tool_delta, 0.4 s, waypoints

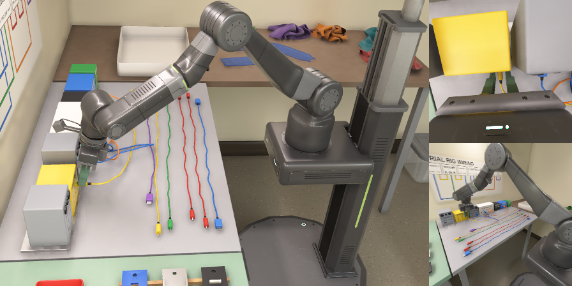R -302 829 1021, -26 96 -3, -11 0 99, 22. Base. Camera 1689, 4 56 83, 100 -6 0

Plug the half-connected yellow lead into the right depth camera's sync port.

R477578463495500518503 B500500500
